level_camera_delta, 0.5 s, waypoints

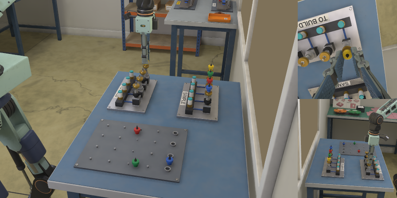R -11 553 1270, 1 100 0, 19 0 98, 20. Base. Camera 673, 0 51 86, 100 0 0

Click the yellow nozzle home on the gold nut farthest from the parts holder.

R500498500500500500511 B500500500
